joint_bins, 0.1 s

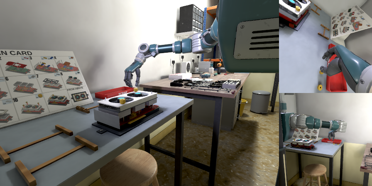R joints 70 67 -73 77 116 -68 -64, 552 -343 69, -1 1 -100, 42 91 1, 26, tips 15 26 125, 24 67 126, 6 68 125, -10 40 66, -21 39 59. Torso joints 593. Base. Camera 99 415 213, 47 -86 -22, -88 -47 -3

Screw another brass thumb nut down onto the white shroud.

127 124 129 118 130 123 118 71 128 128 128 128 128 128 128 128 128 128 128 128 128 128 128 128 128 128 128
